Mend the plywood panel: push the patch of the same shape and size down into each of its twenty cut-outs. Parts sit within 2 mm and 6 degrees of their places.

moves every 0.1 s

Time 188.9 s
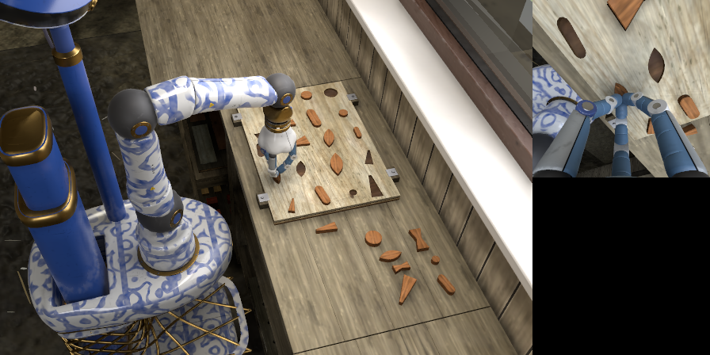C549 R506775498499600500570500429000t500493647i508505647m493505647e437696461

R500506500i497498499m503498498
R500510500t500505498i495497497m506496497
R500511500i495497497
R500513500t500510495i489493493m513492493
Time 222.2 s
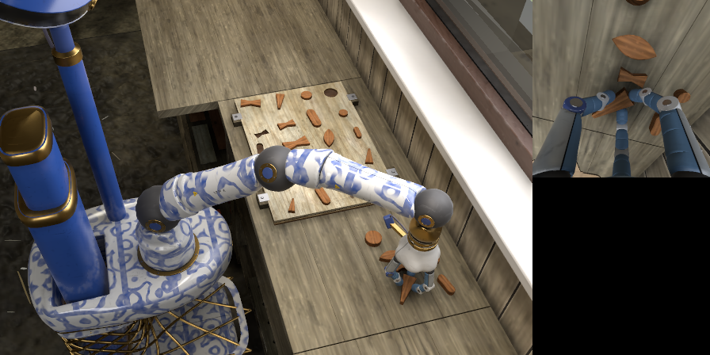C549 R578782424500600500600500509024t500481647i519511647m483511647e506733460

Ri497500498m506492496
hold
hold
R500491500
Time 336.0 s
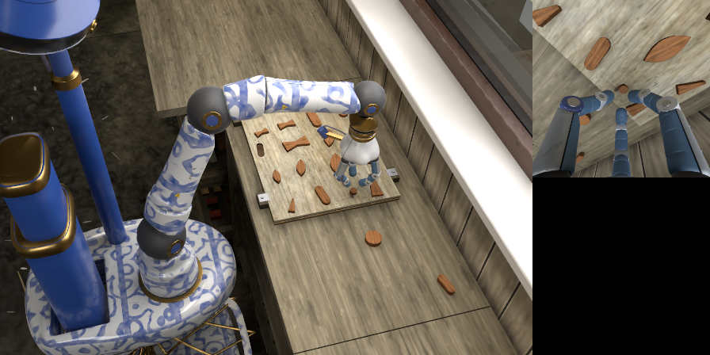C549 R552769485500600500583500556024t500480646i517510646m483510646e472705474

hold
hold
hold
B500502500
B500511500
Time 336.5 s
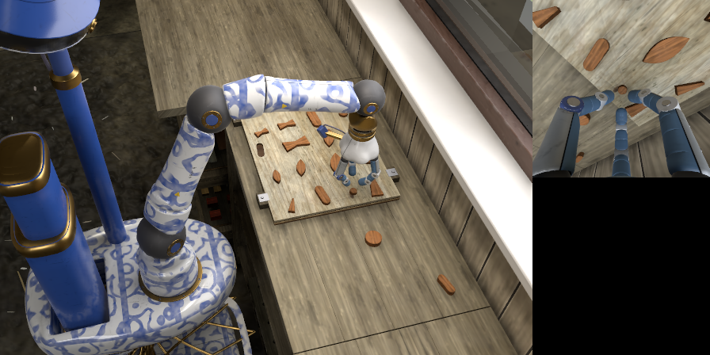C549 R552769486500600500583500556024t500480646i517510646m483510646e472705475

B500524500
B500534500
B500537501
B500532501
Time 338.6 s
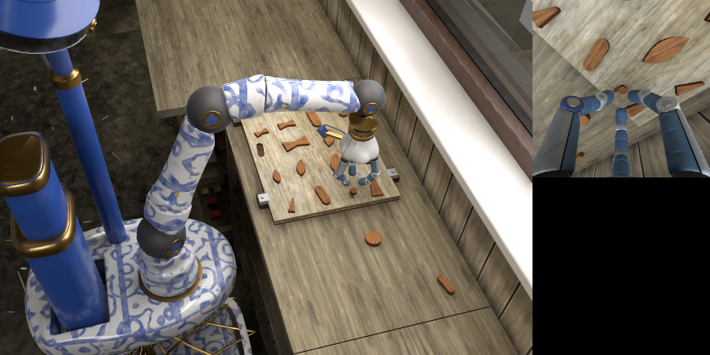C549 R552769486500600500583500556024t500480646i517510646m483510646e472705475

B500509500
B500522500
B500533500
B500537500
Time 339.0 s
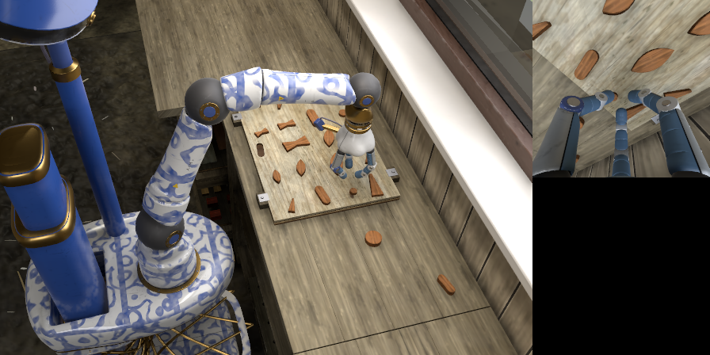C549 R550769494500600500583500556024t500480646i517510646m483510646e470705483

B500534500
B500525500
B500512500
hold
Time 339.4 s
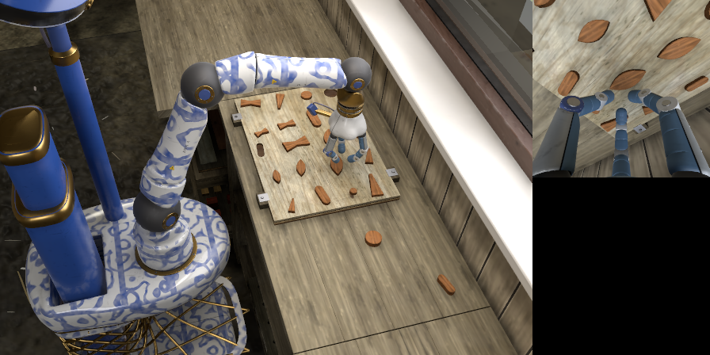C549 R547769504500600500583500556024t500480646i517510646m483510646e467705493

hold
hold
hold
hold
B500497500
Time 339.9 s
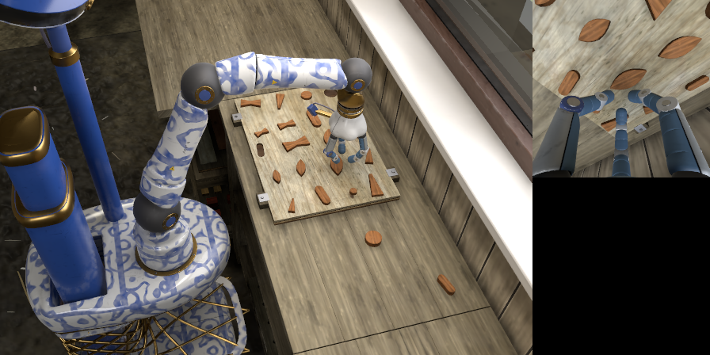C549 R547769504500600500583500556024t500480646i517510646m483510646e467705493

B500486500
B500471500
B500461500
B500461501
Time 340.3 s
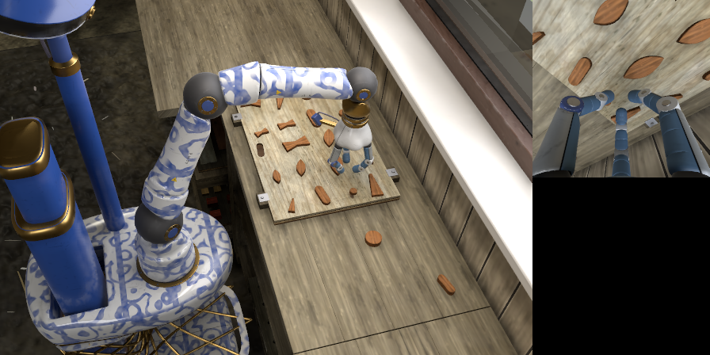C549 R550769494500600500583500556024t500480646i517510646m483510646e470705483

B500470501
B500484500
hold
hold
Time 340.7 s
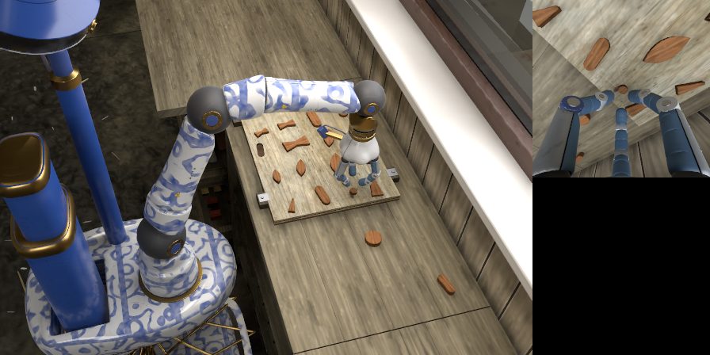C549 R552769485500600500583500556024t500480646i517510646m483510646e472705474

hold
hold
hold
hold
B500506500
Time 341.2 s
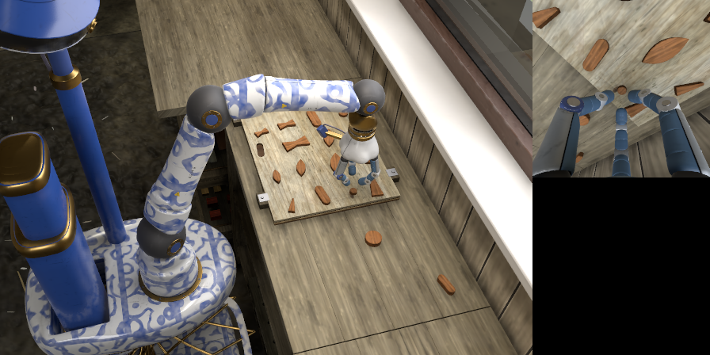C549 R552769486500600500583500556024t500480646i517510646m483510646e472705475

B500518500
B500530500
B500536500
B500535500
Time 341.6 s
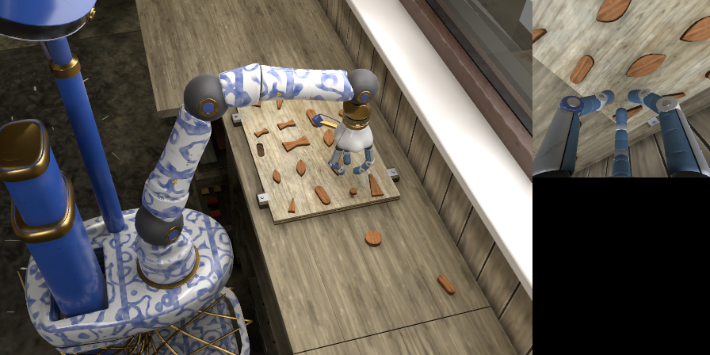C549 R549769497500600500583500556024t500480646i517510646m483510646e469705485

B500527500
B500515500
hold
hold
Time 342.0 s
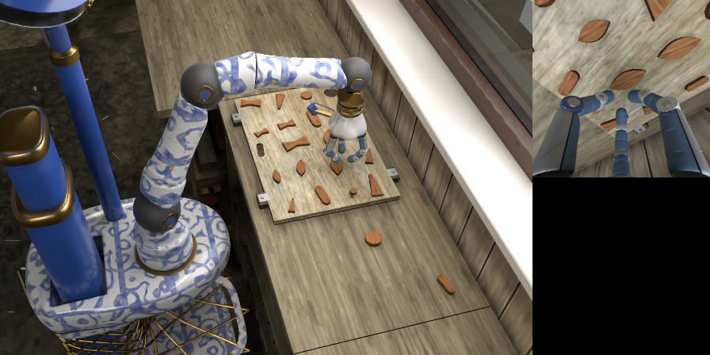C549 R547769504500600500583500556024t500480646i517510646m483510646e467705493

hold
hold
hold
B500494500
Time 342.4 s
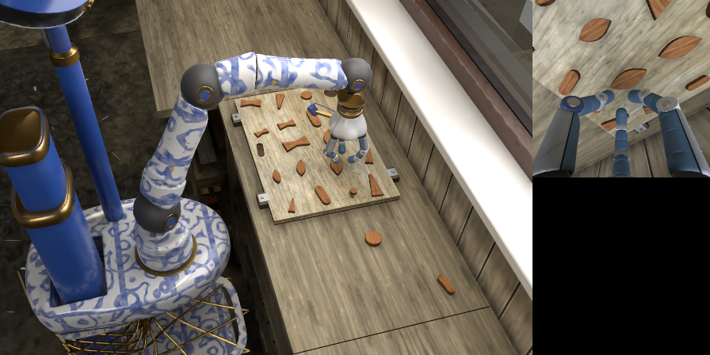C549 R547769504500600500583500556024t500480646i517510646m483510646e467705493

B500481500
B500468500
B500461500
B500463499
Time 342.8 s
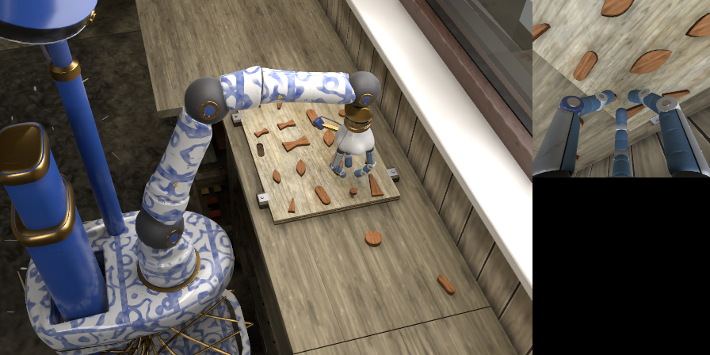C549 R551769490500600500583500556024t500480646i517510646m483510646e470705481

B500474499
hold
hold
hold
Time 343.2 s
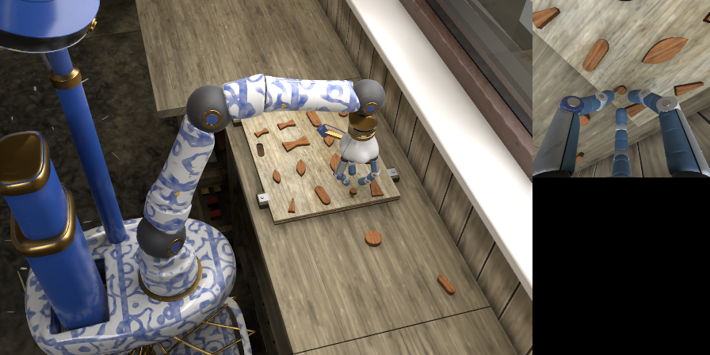C549 R552769486500600500583500556024t500480646i517510646m483510646e472705475

hold
hold
hold
B500504500
B500515500
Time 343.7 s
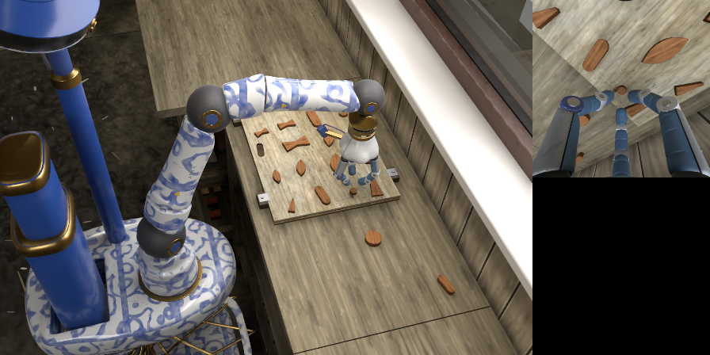C549 R552769486500600500583500556024t500480646i517510646m483510646e472705475

B500528500
B500536500
B500536500
B500529501
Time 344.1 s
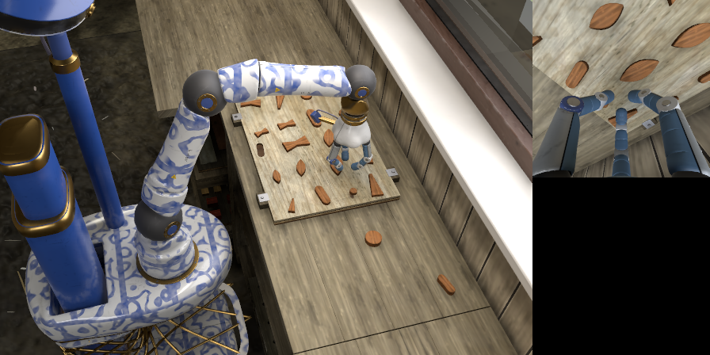C549 R549769500500600500583500556024t500480646i517510646m483510646e469705489

B500517501
hold
hold
hold
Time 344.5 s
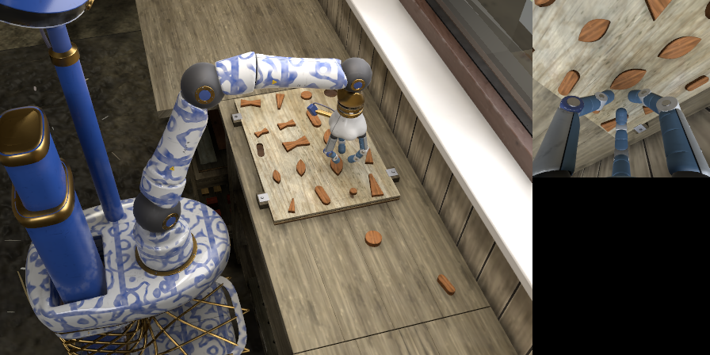C549 R547769504500600500583500556024t500480646i517510646m483510646e467705493

hold
hold
hold
B500496500
B500484500
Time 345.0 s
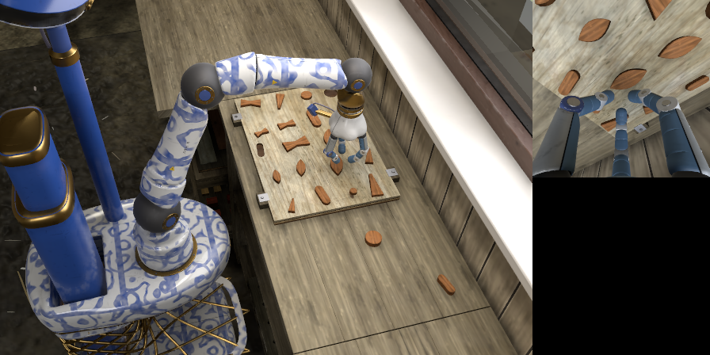C549 R547769504500600500583500556024t500480646i517510646m483510646e468705492

B500470500
B500461500
B500461500
B500470500
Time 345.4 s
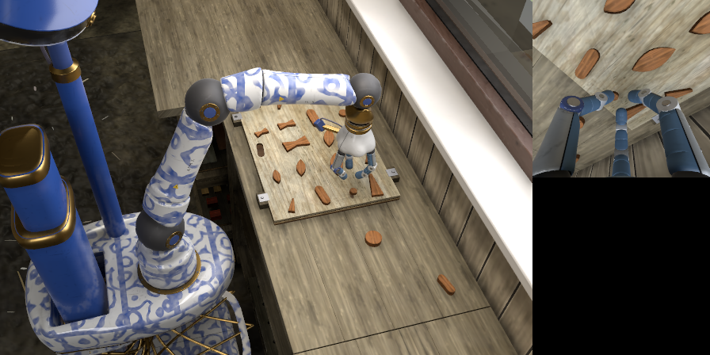C549 R551769489500600500583500556024t500480646i517510646m483510646e471705478

B500485500
hold
hold
hold
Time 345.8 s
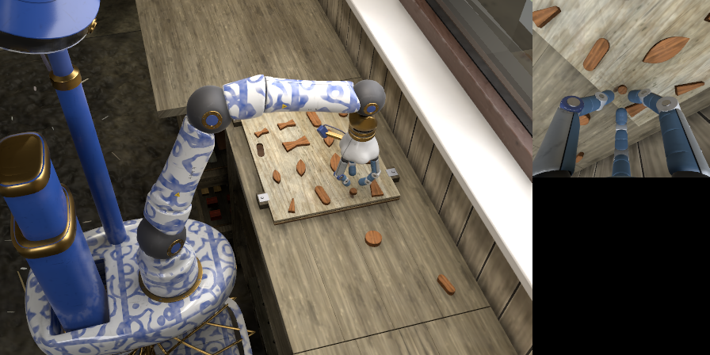C549 R552769486500600500583500556024t500480646i517510646m483510646e472705474

hold
hold
B500502500
B500511500
B500524500
